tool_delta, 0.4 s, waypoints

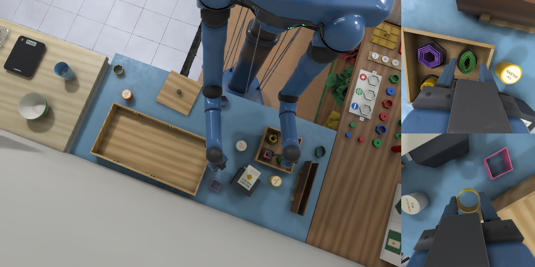R 104 1290 20, 17 97 -19, -73 0 -68, 50. L 467 1297 48, 24 97 -9, -35 0 -94, 53. Base. Camera 1371, 0 99 15, 100 0 0

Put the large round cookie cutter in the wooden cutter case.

R503499492500500500490 L502500494500500500500 B500500500
